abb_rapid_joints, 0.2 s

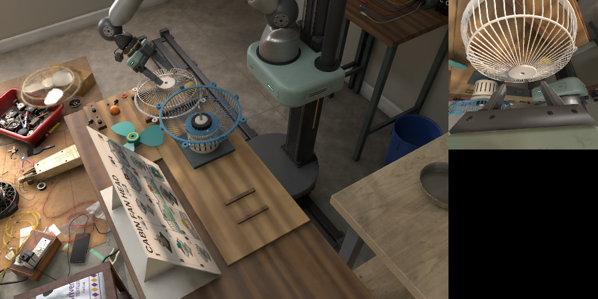R joints 33 46 23 91 6 85 30, 471 -59 946, -52 48 -70, -67 -74 0, 73. Torso joints 530. Base. Camera 744 1024 1797, -27 -60 -76, -89 45 -4
MoveAbsJ [32.6,45.8,23.0,91.1,6.0,85.3,29.5], vmax, fine, tool0;
g_MoveTo 73.2;
Set_torso [530.0];
Set_base [0.0,0.0,0.0];

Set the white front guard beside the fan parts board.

MoveAbsJ [32.4,46.4,22.8,91.4,5.7,84.3,29.5], vmax, fine, tool0;
